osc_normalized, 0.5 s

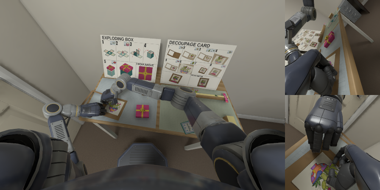R 408 217 12, -9 2 -100, 7 100 2, 5, tips 18 34 106, 18 63 107, 6 44 64, -10 42 57, -22 41 52. L 340 248 14, 31 -25 -92, -3 96 -27, 0, tips 21 -44 80, 17 -48 125, 6 -44 74, -10 -40 66, -22 -38 60. Base. Head 0 56. Camera 103 1 580, 56 0 -83, 0 -100 0

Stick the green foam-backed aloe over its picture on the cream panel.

[-0.022, -0.011, -0.087, -0.001, 0.001, -0.028, 0.94, 0.000, -0.008, 0.001, 0.000, 0.007, 0.003, 0.000, 0.000, 0.014, 0.003, 0.000, 0.008, 0.003, -0.006, 0.014, 0.000, 0.000, 0.000, 0.000, 0.000, 0.000, 1.00, 0.000, 0.000, 0.000, 0.001, 0.009, -0.005, 0.000, 0.000, 0.000, 0.000, 0.000, 0.000, 0.000, 0.000, 0.000, 0.000, 0.000, 0.000, 0.000, 0.000]
